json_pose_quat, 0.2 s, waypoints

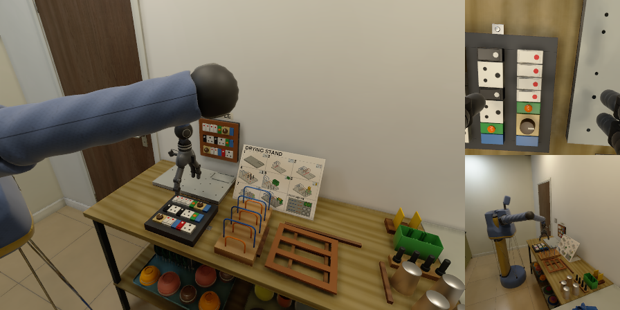R 712 -191 139, -1 1 -100, 95 30 -1, 135, tips 0 -79 177, 15 78 178, -15 78 179. Base. Camera 168 -915 738, 69 57 -45, 65 -76 2
{"arm": {"position": [0.712, -0.191, 0.139], "rotation": [0.005, -0.590, -0.807, 0.000], "gripper": 0.135, "thumb": [0.000, -0.079, 0.177], "index": [0.015, 0.078, 0.178], "middle": [-0.015, 0.078, 0.179]}, "base": [0.000, 0.000, 0.000]}

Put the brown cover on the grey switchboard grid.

{"arm": {"position": [0.713, -0.244, 0.160], "rotation": [0.006, -0.590, -0.807, 0.002], "gripper": 0.120, "thumb": [0.000, -0.074, 0.176], "index": [0.015, 0.067, 0.178], "middle": [-0.015, 0.068, 0.179]}}
